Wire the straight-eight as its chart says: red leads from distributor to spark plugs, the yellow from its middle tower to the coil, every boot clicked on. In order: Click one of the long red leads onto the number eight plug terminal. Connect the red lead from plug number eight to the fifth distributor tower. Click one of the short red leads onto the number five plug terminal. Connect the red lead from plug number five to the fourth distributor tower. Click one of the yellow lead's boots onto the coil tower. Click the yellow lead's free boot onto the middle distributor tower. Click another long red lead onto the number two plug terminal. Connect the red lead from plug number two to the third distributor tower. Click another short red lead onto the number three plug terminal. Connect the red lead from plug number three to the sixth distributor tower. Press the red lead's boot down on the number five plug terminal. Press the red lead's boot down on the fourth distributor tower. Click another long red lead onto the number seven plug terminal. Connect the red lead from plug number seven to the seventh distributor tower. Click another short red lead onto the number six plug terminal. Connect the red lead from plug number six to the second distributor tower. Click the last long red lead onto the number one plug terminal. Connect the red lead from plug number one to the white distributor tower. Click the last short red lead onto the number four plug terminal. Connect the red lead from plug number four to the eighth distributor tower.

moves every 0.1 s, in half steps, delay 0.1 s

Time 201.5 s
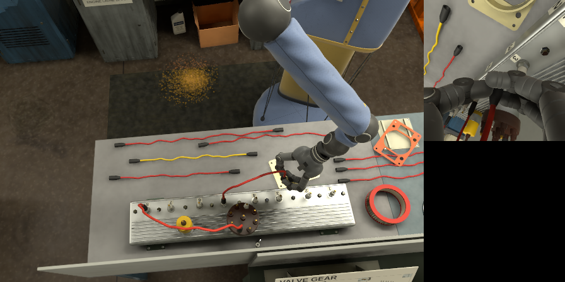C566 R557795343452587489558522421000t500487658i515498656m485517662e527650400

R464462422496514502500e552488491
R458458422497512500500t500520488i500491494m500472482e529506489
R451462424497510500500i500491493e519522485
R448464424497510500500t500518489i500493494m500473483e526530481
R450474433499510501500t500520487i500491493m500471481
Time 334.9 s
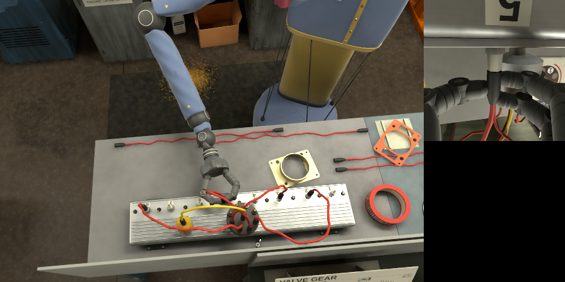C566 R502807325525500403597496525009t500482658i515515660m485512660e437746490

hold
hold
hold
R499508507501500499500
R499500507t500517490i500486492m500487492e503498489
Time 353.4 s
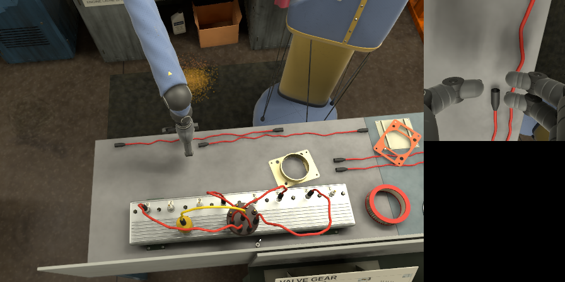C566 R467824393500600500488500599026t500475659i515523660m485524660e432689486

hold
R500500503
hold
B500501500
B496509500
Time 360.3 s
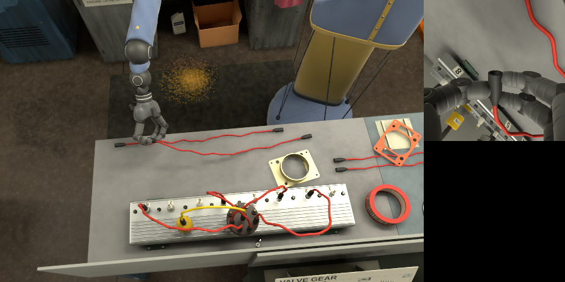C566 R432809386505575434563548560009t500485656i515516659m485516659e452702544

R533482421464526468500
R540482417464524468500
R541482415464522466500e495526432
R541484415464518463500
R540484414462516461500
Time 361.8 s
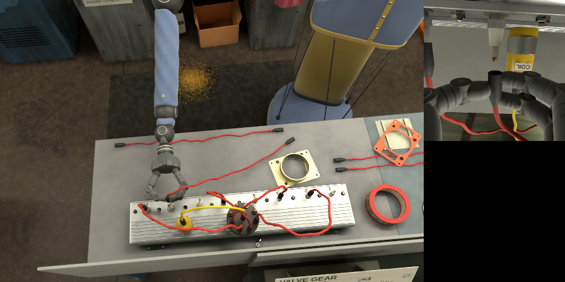C566 R452799326508503400600499508009t500485656i515516659m485516659e456732503

R501502487496502496500
hold
hold
hold
R499500501
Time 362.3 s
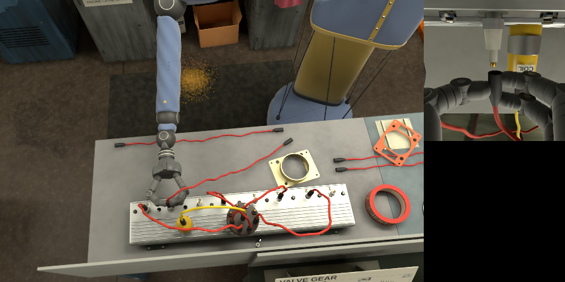C566 R452800322507499400600495507009t500485656i515516659m485516659e458736498

hold
R499502504
R496508507500500497500
R493514507
R495518506
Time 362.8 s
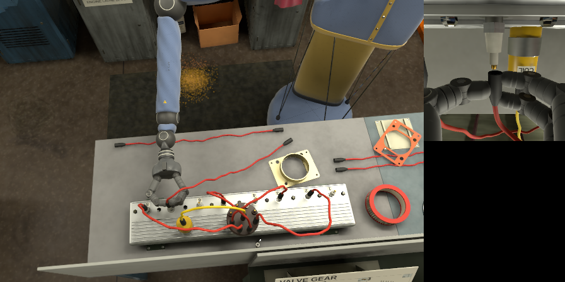C566 R452801322507499400600495507009t500485656i515516659m485516659e458737498

R499520504
R500520503
R500518503
R499522504e513520469
R499522501
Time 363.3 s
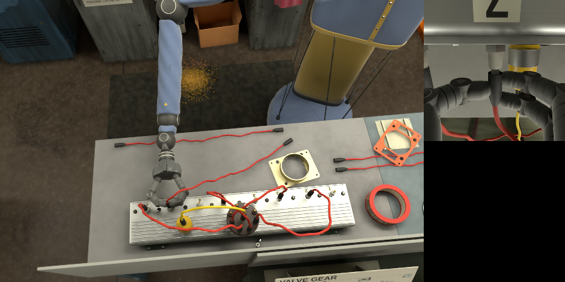C566 R452806322507499400600494507009t500485656i515516660m485516659e459740497

R500526503
R499528504
hold
hold
hold
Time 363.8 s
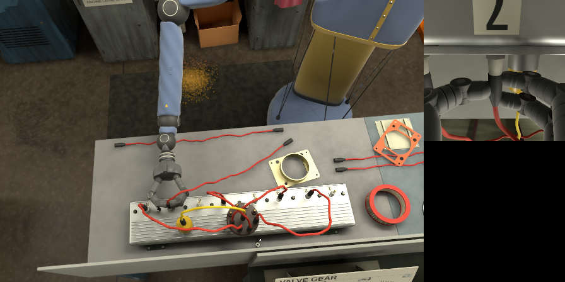C566 R452807322507499400600494507009t500485655i515516660m485516659e460741495

hold
hold
hold
hold
R499512504t500511495i500488495m500488495
R499504504t500501500i500498500m500498500
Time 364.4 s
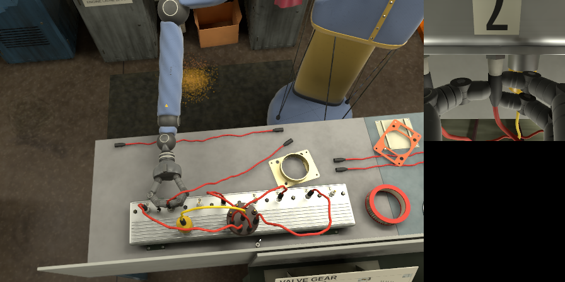C566 R452807322507499400600494507009t500485655i515516660m485516659e460741495

R499502504t500499500i500501500m500501500
Rt500498499i500502499m500502499
Rt500497499i500503499m500503499
R499500504t500494501i500505500m500505500
R499498516t500492502i500505500m500505500
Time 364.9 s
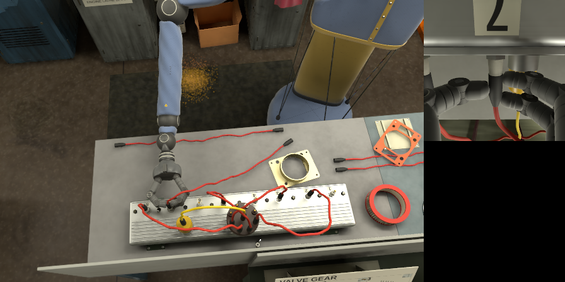C566 R452808322507500400600494507015t500482656i515519660m485519660e460741496

R497494530t500495502
R496492543i500501500m500501500
R496492551t500499501
R495490567
R495486581t500500501e487478546
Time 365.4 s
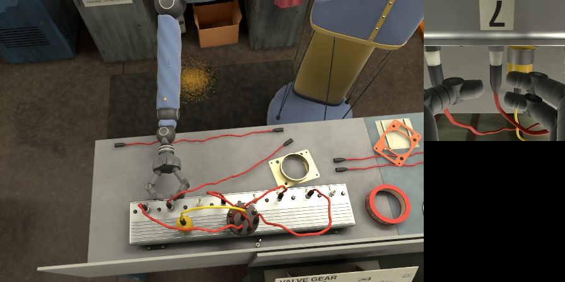C566 R451806331507499400600494507026t500475658i515524660m485524660e457738504

R505482588506498497500
R521480586513498493500
R543480579522500491500
R563480570531500488500
R575482566538500486500
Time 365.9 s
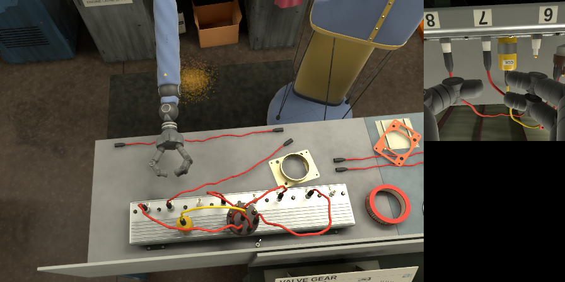C566 R456802353506509401599489505026t500475659i515524660m485524660e453726526

R580482567541502486500
R580482567541502486500e499450548
R581484566541504486500
R581484563541506486500
R580484564542506485500
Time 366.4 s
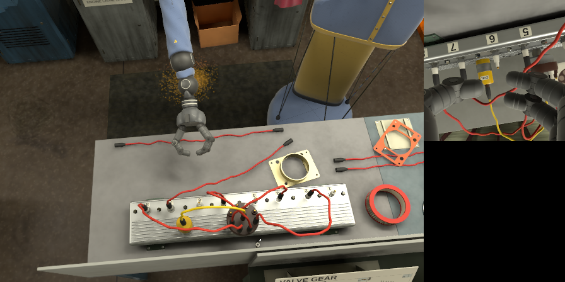C566 R477798371506542409597475495026t500475659i515524660m485524660e452711546

R581486560542508488500
R581492554541510489500
R586504543539510490500
R589514531539510490500e486488396
R593522521538512492500
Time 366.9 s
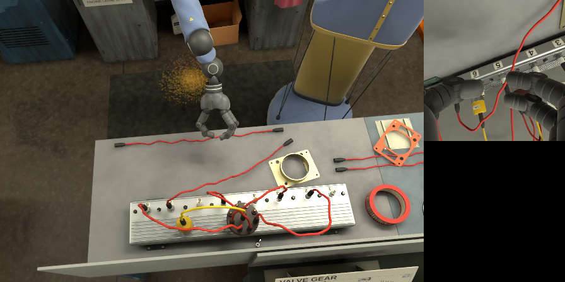C566 R500797386505570429592469476026t500475659i515524660m485524660e452707546

R592528516535512495500
R595532513534512493500
R597530511535512495500
R598530513535514498500e523488313
R598532513534514499500e534486312
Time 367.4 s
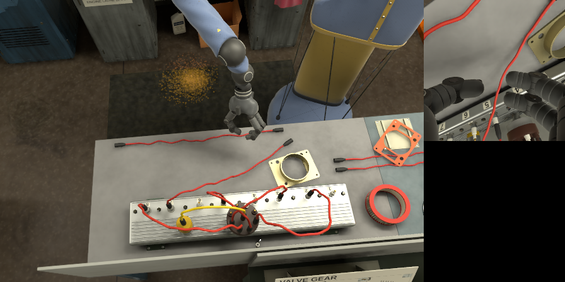C566 R526805391504589454586473457026t500475659i515524660m485524660e451705512

R597530511532514498500e547492322
R594530512532514498500e555500332
R591532512533514501500e566506334
R589536507533514501500e578508339
R572546491527512501500e578496359
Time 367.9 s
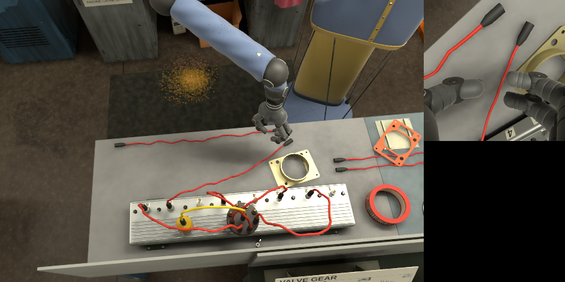C566 R552814395501598481579487439026t500475659i515524660m485524660e463703469

R550556479521510501500e573478379
R526548478516508501500
R512528481508504500500
R504516496
R500504500
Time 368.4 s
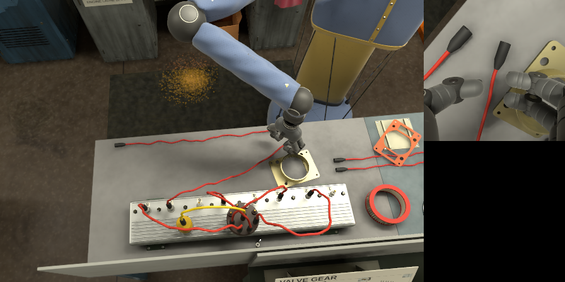C566 R565826391500600500573500432026t500475659i515524660m485524660e478702443

R499500501500500500500e512482481
Re514478483
hold
R503504506t500503500i500497500m500497500
R519518518t500505500i500495500m500495500
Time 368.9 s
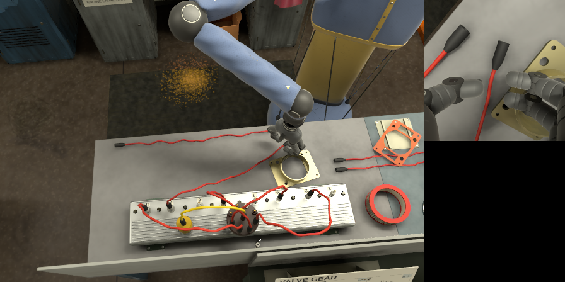C566 R565827390500600500573500432026t500475659i515524660m485524660e479699442

R538536530500498500500i500495500
R533542526t500504500i500495500m500495500
R517540514499498499500t500503500i500495500m500496500
R504532507t500503500i500495500m500496501
R497522506t500498500i500501500m500496501e510512490
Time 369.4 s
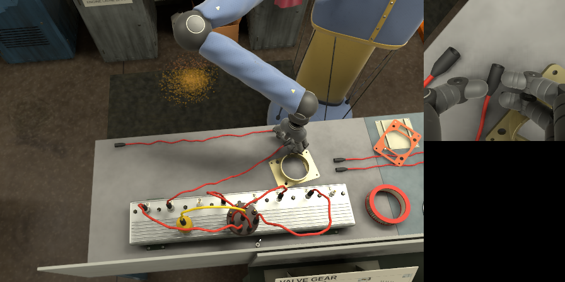C566 R572835395500600500574500433014t500481659i515517660m485517660e482706438

R495514506i500501500m500495500e507510493
R495508506t500507496i500494497m500494497e504510496
R493508507t500517491i500486493m500489493
R493506507t500524485i500480489m500484490
Rt500522486m500483490
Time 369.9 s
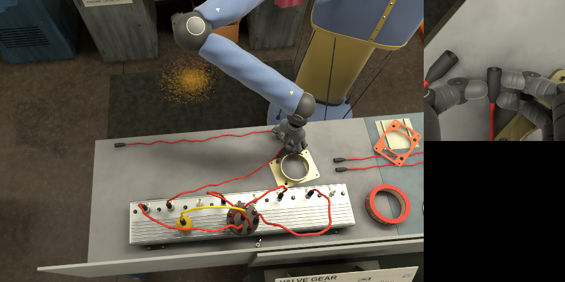C566 R571838395500600499574499433010t500482657i515516659m485513659e482707439

R496504504t500521487
R496500504
R496494504t500521487i500480490
R497488503
R499480501t500519489i500482492m500484492
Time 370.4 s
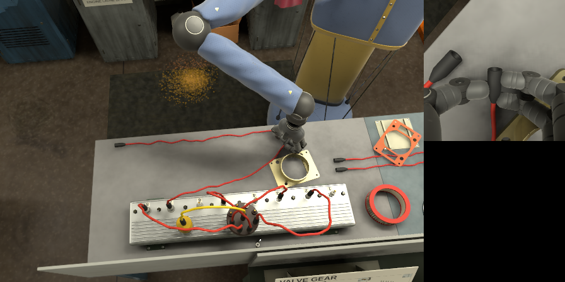C566 R571837396500600500574499433008t500483657i515515659m485513658e481707440

R500470503t500516491i500485493m500487494
R500460503t500515492
R500466503t500516491
R497478503
R497488503
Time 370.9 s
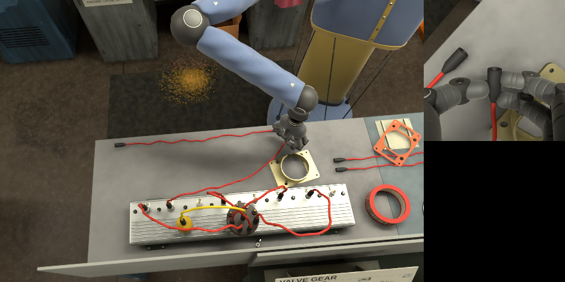C566 R571829396500600500574499433009t500483657i515515660m485514659e480702440

hold
hold
R497494500494496500500
R493484499486492498500
R484472496473486497500e465494546
